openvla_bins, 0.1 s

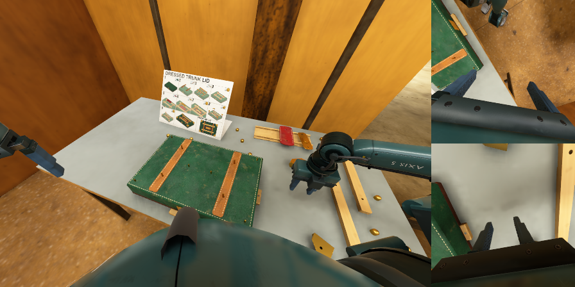R 298 158 503, 0 71 70, 95 21 -21, 45. L -375 75 271, 0 70 71, -87 35 -35, 110. Base. Head -10 45. Camera 548, 0 -71 -71

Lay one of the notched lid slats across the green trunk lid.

149 133 127 128 127 127 104 128 128 128 128 128 128 255 128 128 128 128 128
